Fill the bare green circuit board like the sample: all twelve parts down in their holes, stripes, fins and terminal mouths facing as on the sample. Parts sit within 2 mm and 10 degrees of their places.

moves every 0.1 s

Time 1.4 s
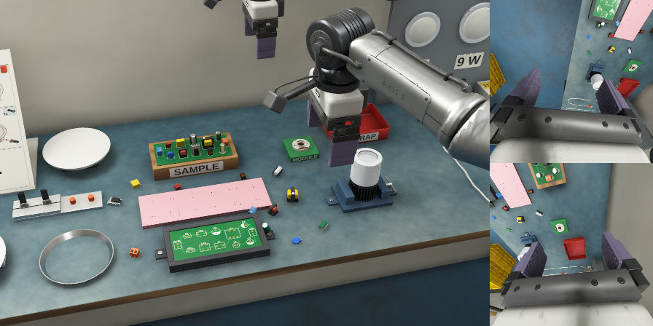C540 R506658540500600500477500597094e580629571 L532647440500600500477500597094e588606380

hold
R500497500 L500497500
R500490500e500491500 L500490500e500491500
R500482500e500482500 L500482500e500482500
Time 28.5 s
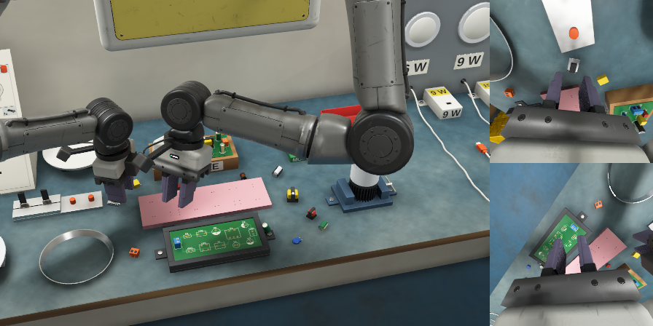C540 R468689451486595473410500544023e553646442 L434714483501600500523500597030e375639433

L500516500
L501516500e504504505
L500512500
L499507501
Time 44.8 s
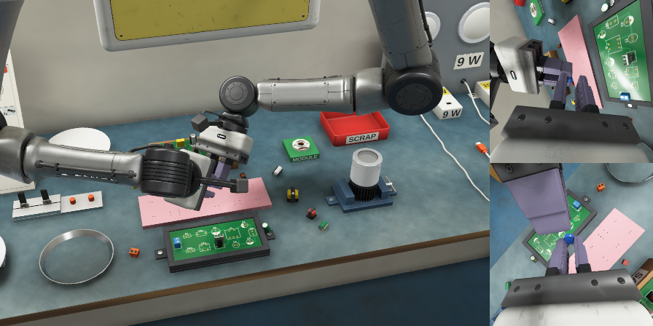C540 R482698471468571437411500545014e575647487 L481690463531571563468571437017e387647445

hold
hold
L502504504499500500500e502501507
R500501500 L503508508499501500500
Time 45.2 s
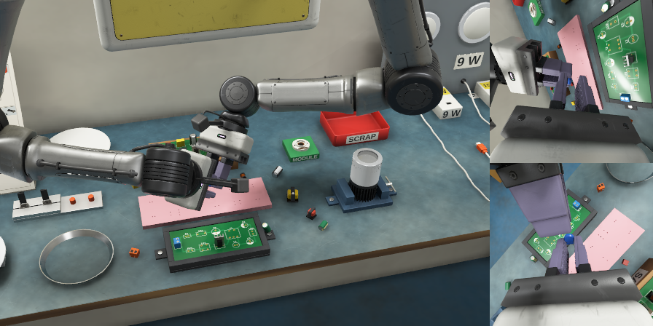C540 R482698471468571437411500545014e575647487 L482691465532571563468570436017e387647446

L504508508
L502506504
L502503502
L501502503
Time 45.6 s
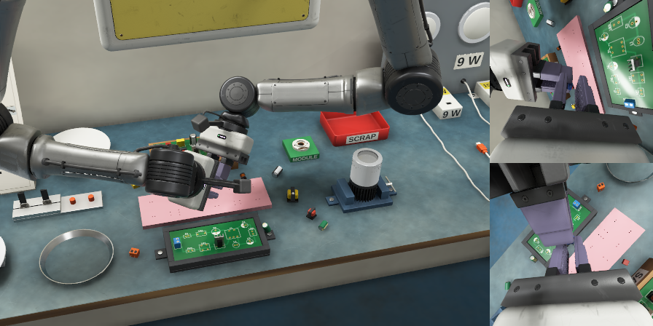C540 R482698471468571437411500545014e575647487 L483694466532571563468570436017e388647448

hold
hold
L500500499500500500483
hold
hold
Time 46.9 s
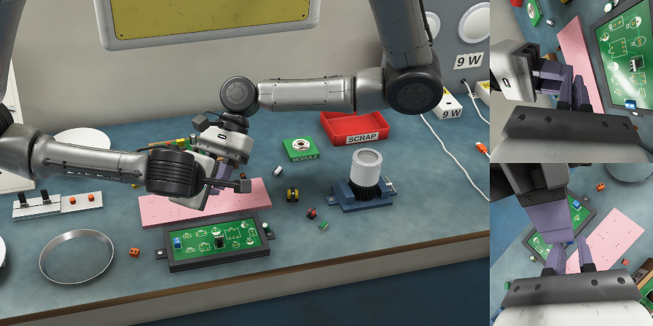C540 R482698471468571437411500545022e575647487 L483694467532571563468570437005e388648448

R503492506 L498494496
R506487512501499500500 L495490491499499500500
R505488514506496501500 L495492490495498500500
R502492514512492502503 L496496491492495500500
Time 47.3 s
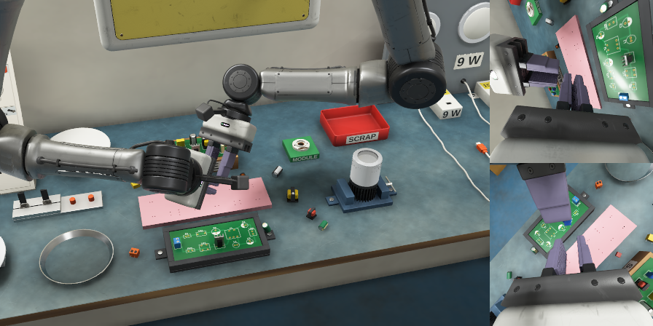C540 R484693476470574440409496541022e577646490 L481691464531574560469567433005e387647446

R497496516515490502500 L496500490488492499500
R491500518515489501500 L495503487485491499500
R484504519515488501500 L494506486484490500500
R480508519516487501500 L494509486484489501500e503501492
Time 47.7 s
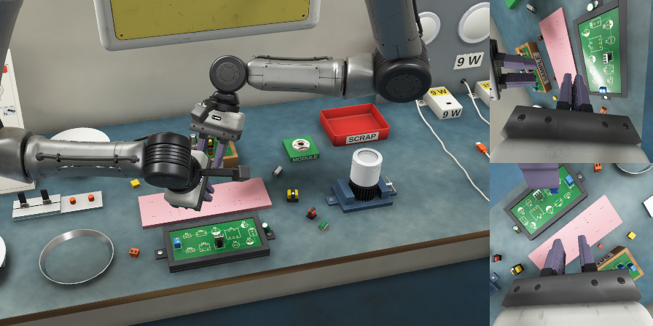C540 R479694484477586454404487523025e572647497 L479692458523585546481551416005e387646441

R479512518515487500500 L495512485484488501500e504501493
R478515518515487500500 L496514486484488501500
R477517517515487499500 L496516486484488502500
R478518516514487498500 L496516487485488503500
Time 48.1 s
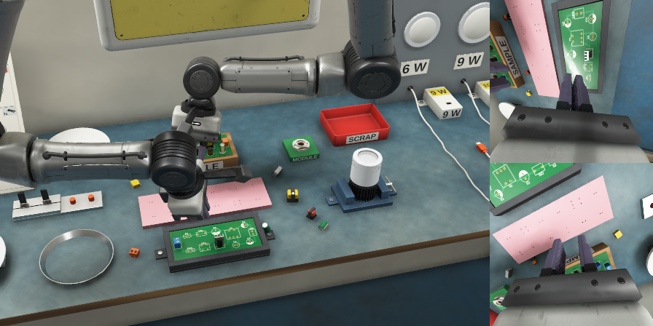C540 R470700490484594469401485503025e559649504 L477698453516594531494532405005e389647438

R480518514514487498500 L496516489486488504500
R483519513514486498500 L497516490486487504500
R486519510513486497500 L498514492486487504500
R489518508513486496500 L498512493487488505500
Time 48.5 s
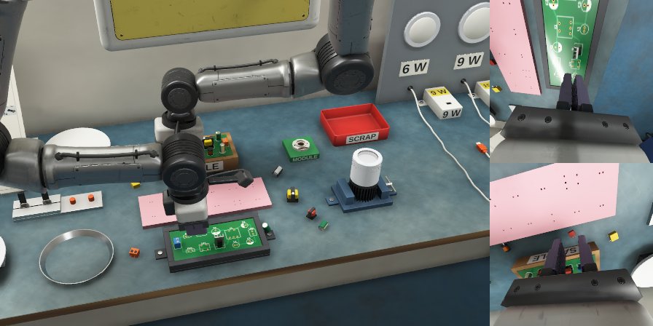C540 R462709496494599488403491478025e547650508 L476705448505599510514509401005e393648434

R494515506512486495500 L498510496489490505500
R498512504511488495500 L499508497491492504500
R500507502507493497500 L500509499
L500511500
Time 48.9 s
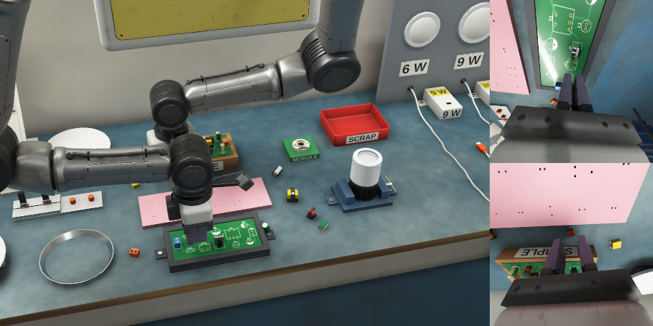C540 R461713498500600500407500464025e540650510 L476709447500600500523500403005e396649433

L499509500500500500500
R500500500 L500506500
L500503500
hold
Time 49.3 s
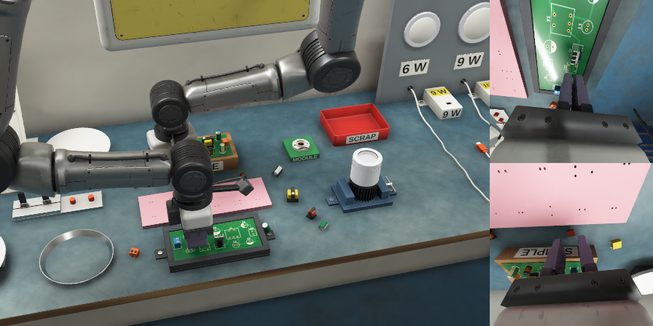C540 R461713498500600500407500463025e540650510 L476712447500600500523500403005e397649434

hold
R500509500500499500500
R499517499 L499501500
R499516499499499500500 L499503500
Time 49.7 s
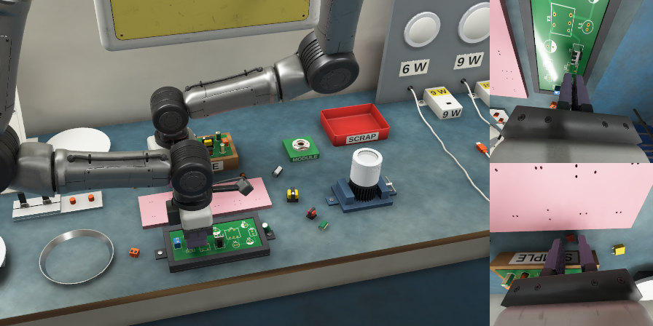C540 R461718497500600500407500462025e539650509 L475712447500600500523500403005e397649434

R500511499 L499504500
R500507501 L501504500
R500505500 L501503500
hold
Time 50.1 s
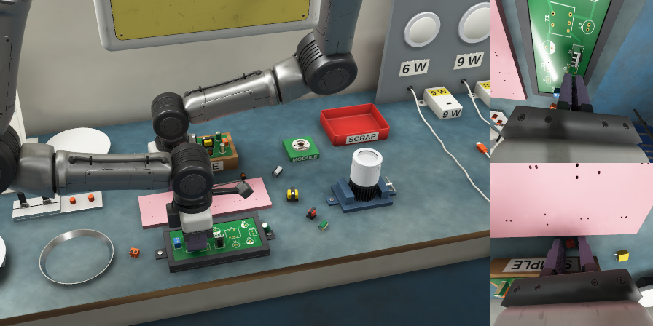C540 R461721497500600500407500462025e538650509 L475713447500600500523500403005e397649434

hold
hold
R500500500500500500475 L500501500500499500510
L500501500500499500508
hold
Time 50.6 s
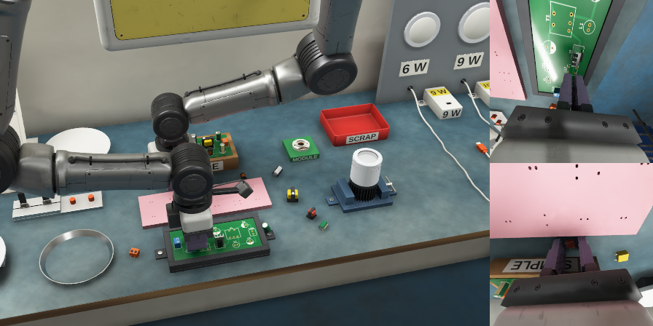C540 R461721497500600500407500462020e538650509 L475713447500600500523500403005e397649434

hold
hold
L500500500
R500494500e502501498 L500498500
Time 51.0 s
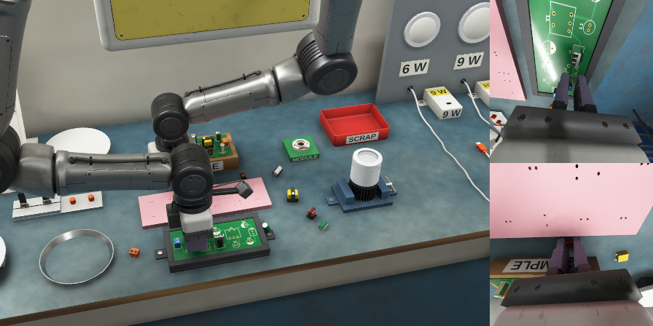C540 R461721497500600500407500462012e538650509 L475714447500600500523500403013e397649434

R500484500 L500494500
R501477494 L497488499500502500500
R502476483 L493481498500506500500e488497504
R503488474501501500500 L482477496500510500504
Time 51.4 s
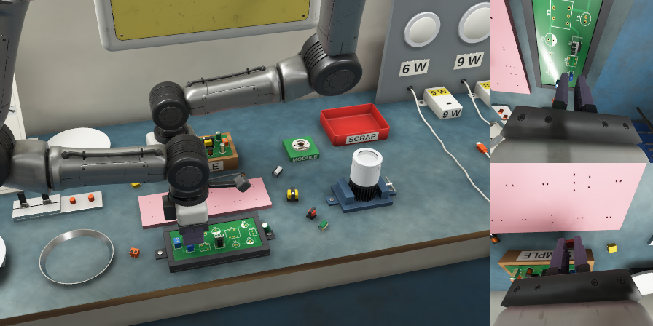C540 R461711493500600500407500462012e540650508 L473707446500600500518500402013e394648434

R503506471 L469476492500512500500
R502516477 L459477489500514500500
R500515489 L454480489500515500500
R500510498 L459483492500513500500
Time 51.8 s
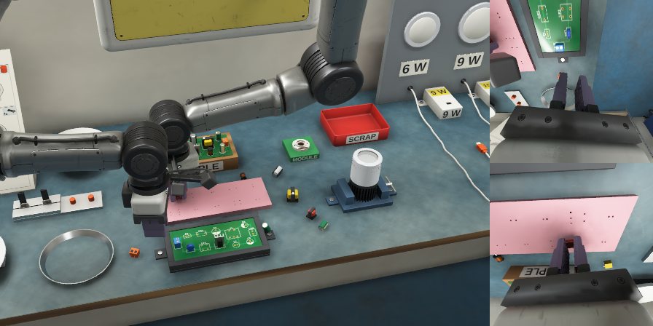C540 R462717485500600501407500463012e540652503 L456698442500600500497500400017e378641435

R500506501 L467486493500511500500
R501504500 L479490495500508500500
L491496497
hold
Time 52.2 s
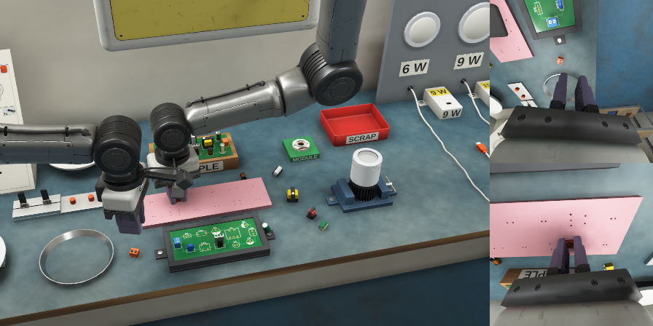C540 R462718485500600500407500463012e540652502 L448694440500600500488500401017e368634435

hold
hold
R499500500500500500510
R499500500500500500509
hold
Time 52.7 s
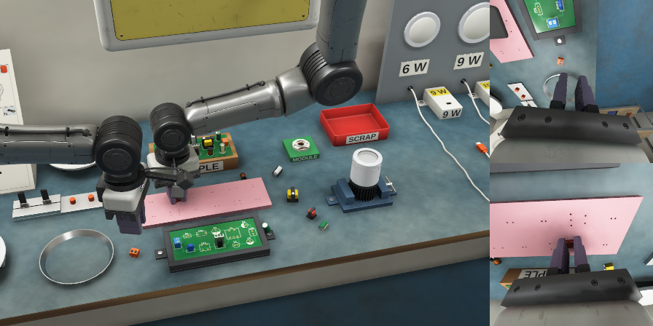C540 R462718485500600500407500463012e540652502 L449695440500600500488500401017e368634435

hold
R500499500
R500495500
R500491501500500500504
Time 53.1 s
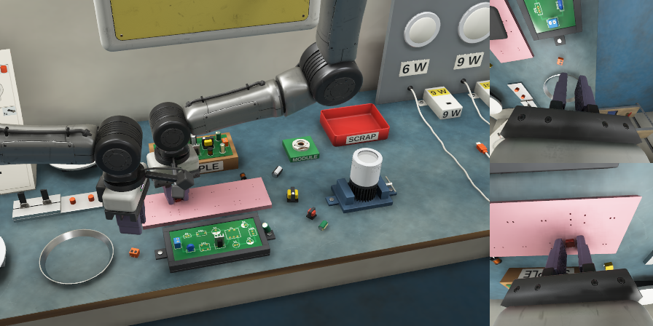C540 R462717485500600500407500463021e540652502 L449695440500600500488500401017e368634435

R499484506
R497480510
R498486508
hold
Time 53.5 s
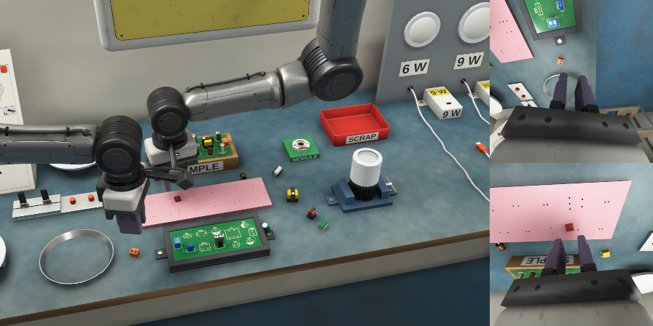C540 R461711488500600501407500463025e540651505 L449695440500600500488500401017e368634435

hold
hold
hold
hold
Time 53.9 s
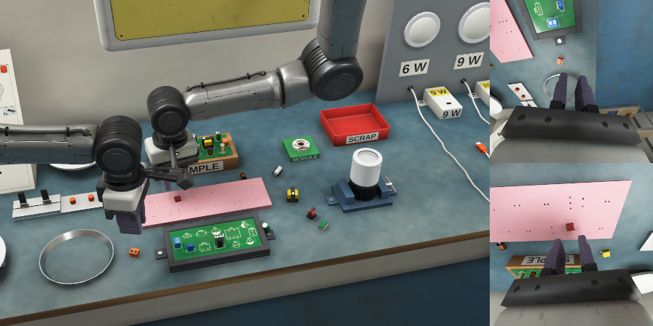C540 R461711488500600500407500463025e540651505 L449695440500600500488500401017e368634435

R499509500
R498517500500501500500
R499517500
R500511500
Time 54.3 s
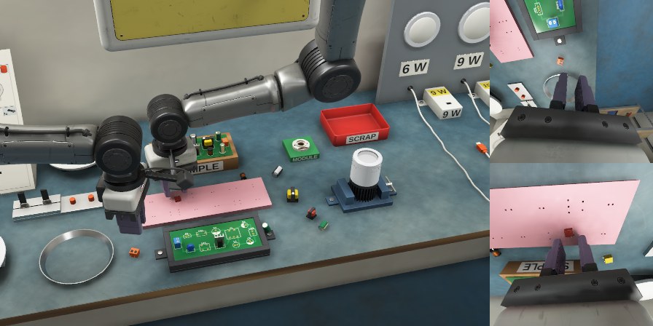C540 R461715488500600500407500464025e539652504 L449695440500600500488500401017e368634435

R500507500
R500505500
hold
R500501500
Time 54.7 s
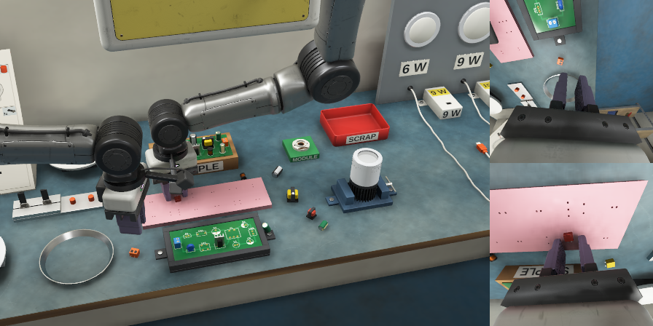C540 R461718488500600500407500464025e539652504 L449695440500600500488500401017e368634435

R500500500500500500475
hold
hold
hold
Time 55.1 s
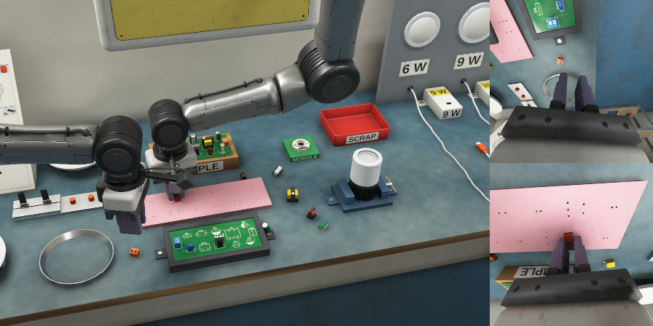C540 R461718488500600500407500464013e539652504 L449695440500600500488500401017e368634435

hold
hold
R500499500 L500500501501500500500
R500490500 L504499504506503497500
R500481500500501500500 L508498508512506495500e498499503
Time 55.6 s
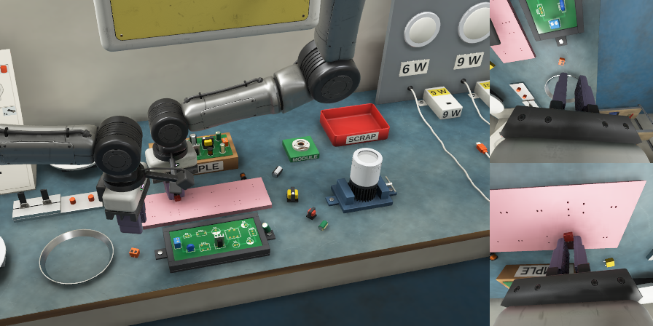C540 R461717488500600500407500464012e539652504 L449694441502600504487504401017e368634435

R500482499496506502500 L511496512515508493500
R500488497491511504500 L514495516517508493500
R501490495488513505500 L516493517517508494500
R502488493487513505500 L518492517517507494500
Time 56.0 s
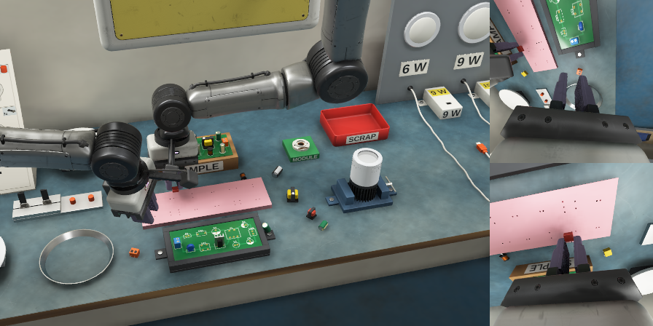C540 R461710487494599490403492477012e544652503 L455692447513596526477529407017e368635436

R503487491487514504500 L518493518517507494500
R504486489486514503500 L518494518518507495500
R505485486486514502500e517502485 L517496518518507495500
R506486485486513502500e517501483 L514498517518507496500
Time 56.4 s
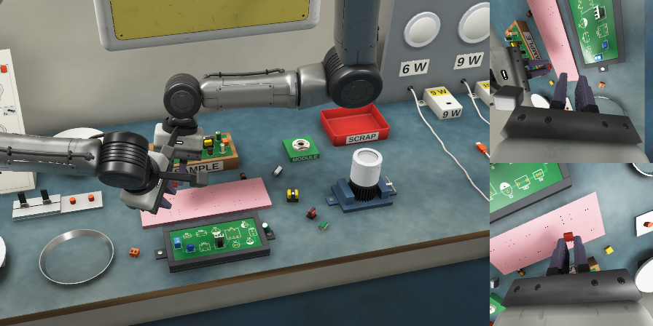C540 R463704482486595472401485500012e551652499 L463690455524584548471554421017e371637437

R506487483486513501500 L510501514518506496500
R506488483485513501500 L507503510516505497500
R505490482485513500500 L503502505510504498500
R505492483485512500500 L501501502
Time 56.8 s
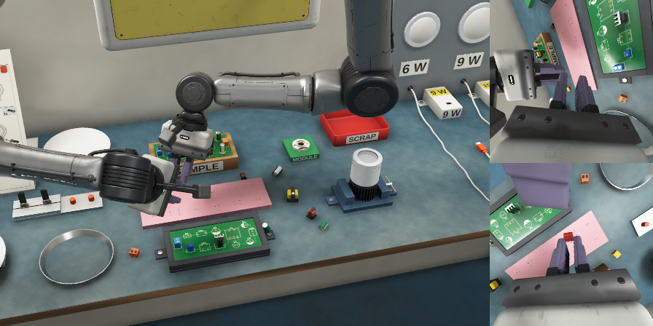C540 R466699475478587456403486522012e557652492 L466690460532571563468571437017e372638438

R503494484484512499500
R501497485484511499500 L500500500
R500501487485510498500
R499502491486509498500
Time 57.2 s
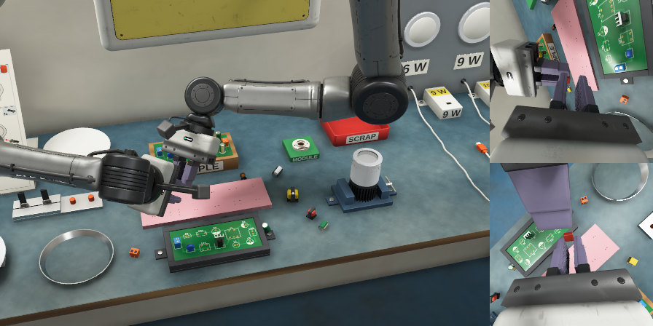C540 R466697468471575441408496540012e560652486 L466690460532570563468571437017e372638438

R498501496491506499500
hold
hold
hold
L502504504499500500500
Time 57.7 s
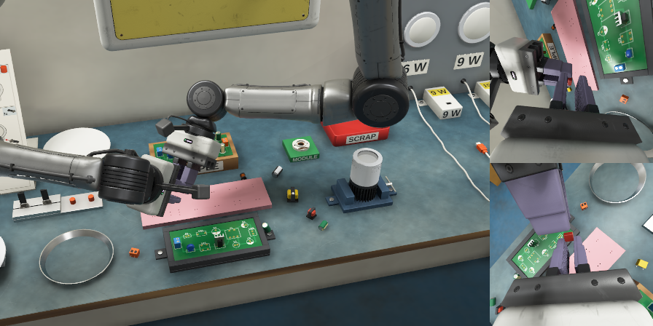C540 R466698467468571437411500545012e560652485 L466690460532571563468571437017e372638438

L504507507499500501500
L504507508e505505508
L502506505
L501504503
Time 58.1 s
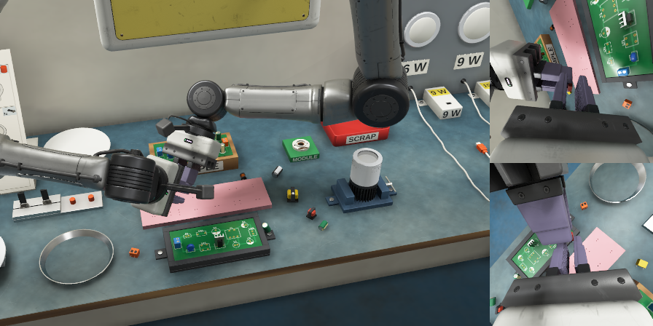C540 R466698468468571437411500545012e560652485 L467693462531571563467570437017e374639441

L501502502
hold
hold
L500500500500500500483
hold
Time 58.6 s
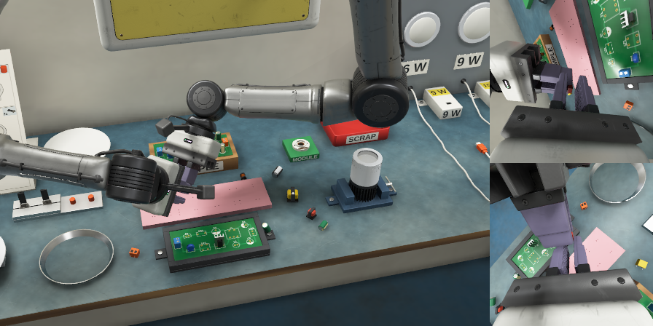C540 R466698468468571437411500545012e560652485 L467694463531571563467570437017e374640441

hold
hold
hold
hold
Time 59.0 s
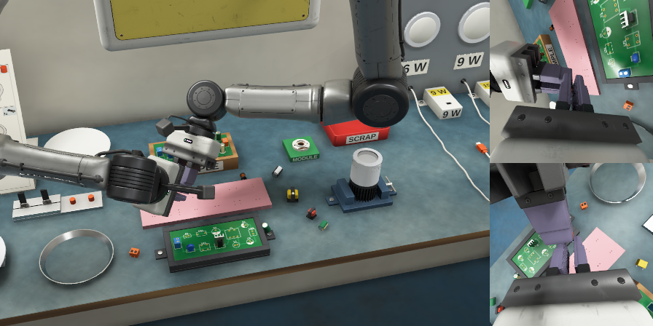C540 R466698467468571437411500545012e560652485 L467694463531571563467570436006e374640441

R500501500500500500510
R500501500500500500508
hold
hold
hold
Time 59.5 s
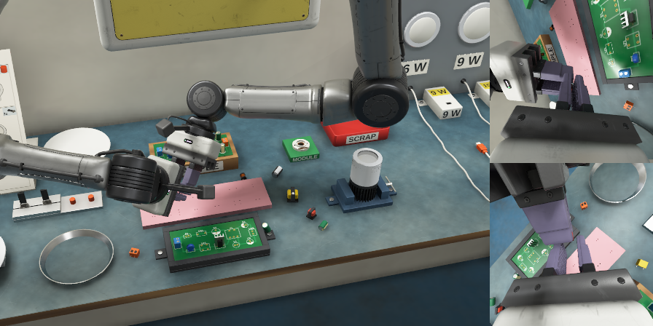C540 R466698468468571437411500545020e560652485 L467694463531571563467570437006e374640441

hold
R501498501 L499499499
R504492506 L497495495
R507486512501501499500 L496490491499499500500
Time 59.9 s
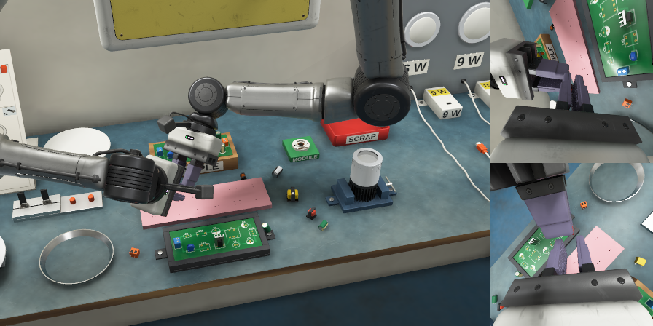C540 R467696469468571437411500545020e561652485 L466692462531572563467570436006e374639440

R512487515503504494500 L497492491496497500500
R517491514505507489518 L499497492492495499500
R526496513507510487500e518495495 L502503494488493499500
R534499513508511487500e526492492 L504508495485491499500
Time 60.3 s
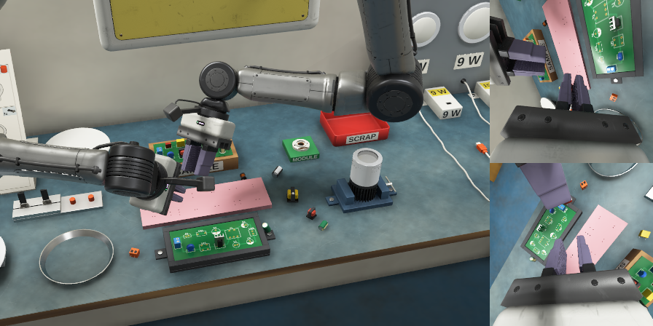C540 R476692475473580447417509556026e567650486 L466692458527579555474561425006e374639438

R543504512509511487500e532488492 L508511497484490500500
R548507513509512487500e536485492 L508513498484489501500
R551511512509512487500 L508515498484488501500
R552514510509512488500 L508515498484488501500
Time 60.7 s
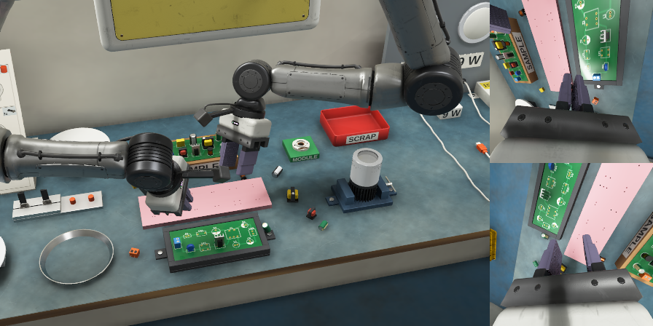C540 R496696481481591463431515571038e582644483 L470698457519591538488541409006e380642437

R550516509510513489500 L507515499484488502500
R548517509511513490500 L507515500485488503500
R542519508511513490500 L506515499486487503500e518508503
R535521506511513491500 L505514499486487504500
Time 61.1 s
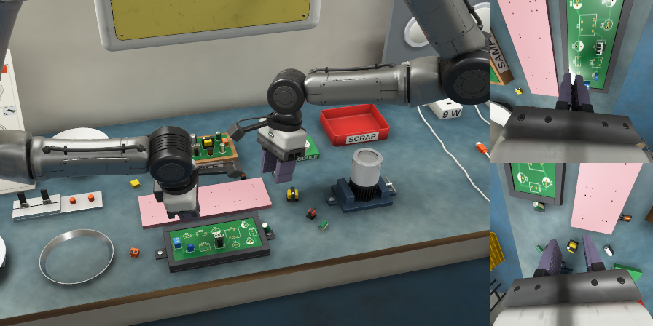C540 R516704485490598481448512585038e596635478 L473704457509598520505519402006e387646438

R524521505511513492500 L503513499486488504500
R515518503510516492500 L502512498486488504500
R506511502509530492500 L501509498489489505500
R502504502508541493500e487504459 L500508499492492504500
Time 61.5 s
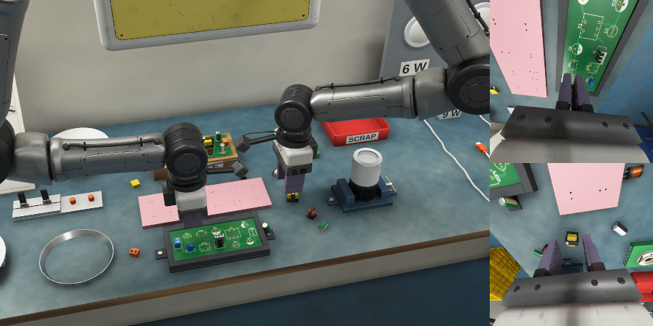C540 R521710486497600495474504597038e596634469 L473708457502600504519504402006e394649438

R501501500505530496500e489502469 L500509499496496502500
R500500500 L499510500
L500509501
R500500501500500500500 L500506501500500500500
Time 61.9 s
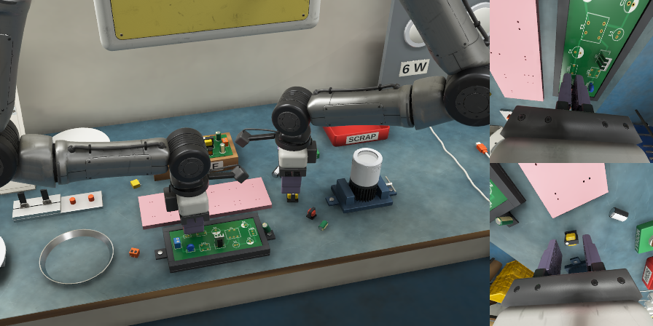C540 R522710486500600500501500600038e594634461 L474713456500600500523500403006e396649438

L500503500
L500501500
hold
hold
R500508500
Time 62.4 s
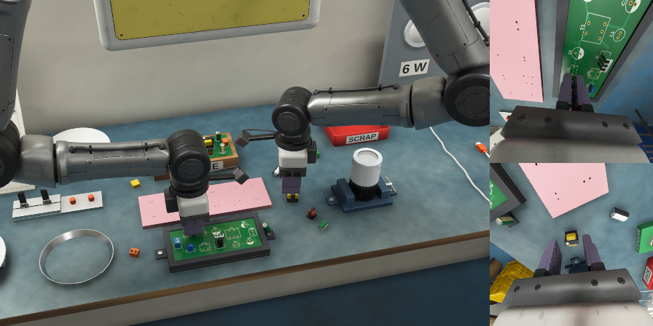C540 R522710486500600500501500600038e594634461 L473713456500600500523500403006e396649438

R499516500 L500501500
R499516499 L500502500
R500511499 L500503500
R501507500 L500504500
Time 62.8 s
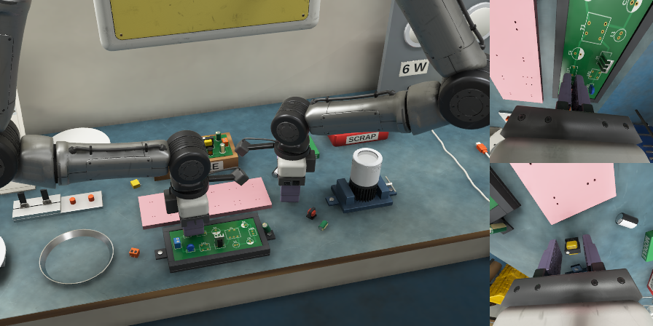C540 R522716486500600500501500600038e592636461 L473714456500600500523500403006e396649438

R500505501 L500504500
hold
hold
hold
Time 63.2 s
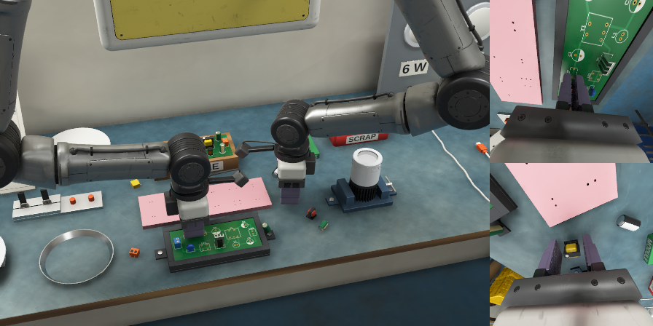C540 R522717486500600500501500600038e591636461 L473715456500600500523500403006e396649438

R500500500499500500462 L500500500499499500510
L500500500499499500507
L500500500500500500500
hold
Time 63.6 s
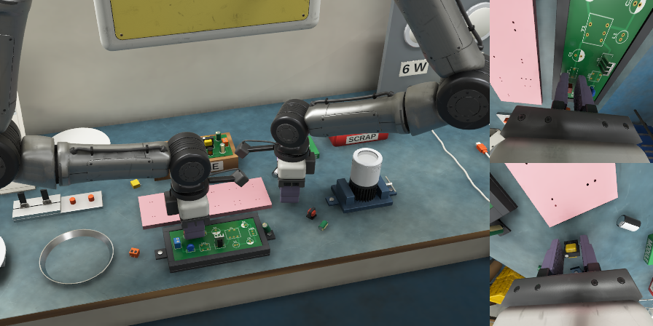C540 R522717486500600499501501600026e591636461 L474715456500600500523500403015e396649438

hold
hold
R500498499 L500499500
R500489499 L500491500
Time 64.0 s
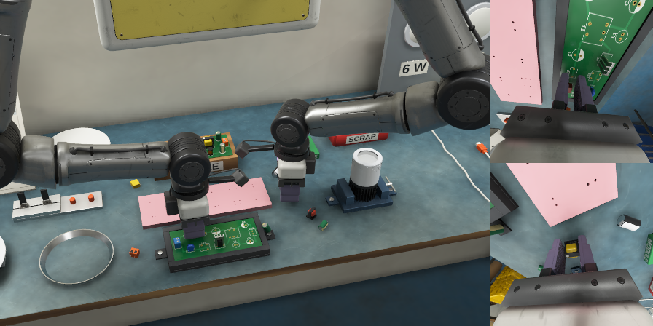C540 R522717486500600499501501600025e591636461 L473714456500600500523500403013e396649438

R500482500500503500500 L500484500500496500500
R500486501501522499500 L500487500500478500500
R500495500501542499500 L499494499500461500515
R500500498500552500500 L496491496500463500500
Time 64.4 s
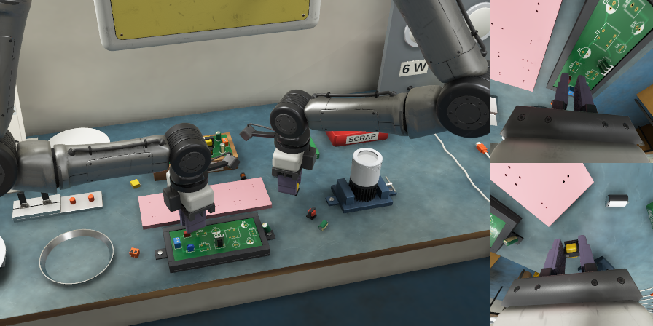C540 R522712486500600499541501591025e590635454 L473710456500600499557499418013e397648431

R498498498501551500500 L490483495500475500500e495493480
R489486491501538499500 L478482492500481501500
R477476480500524500500 L467486485500481501500
R467477470500518500500 L459495479500480500500
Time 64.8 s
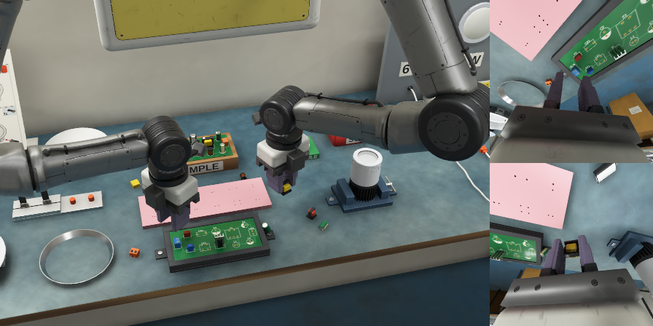C540 R517706482500600500579500562025e580634436 L465703452500600499577500436028e391643421

R461485465500519500500 L456503479500481500500
R457493464500520500500 L458512481500481500500
R458500464500519500500 L465519484500481500500
R464512468501517500500 L477523489500481500500e489488491
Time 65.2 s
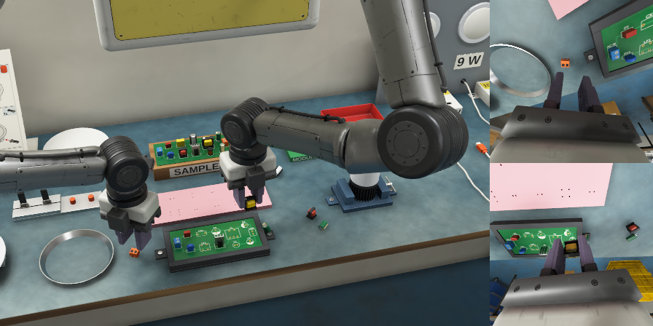C540 R498703465500600500594500534025e561630420 L446709443500600499594500465028e379632412

R471521474501515500500 L487521494501484500500e498496495
R484520485500509500500 L496513498501490500500
R495514495
R501509501
